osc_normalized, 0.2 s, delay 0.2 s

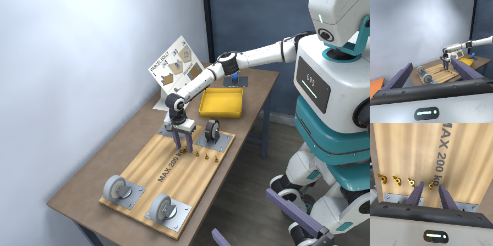R 582 -192 43, 0 0 -100, 82 -57 0, 51. L 461 406 427, 46 -89 -7, -89 -46 3, 128. Base. Camera 536 686 919, 2 -77 -64, -98 10 -15

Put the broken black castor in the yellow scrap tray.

[0.000, -0.002, 0.081, 0.000, 0.000, 0.000, 0.19, 0.000, 0.000, 0.000, 0.000, 0.000, 0.000, -1.00, 0.000, 0.000, 0.000]
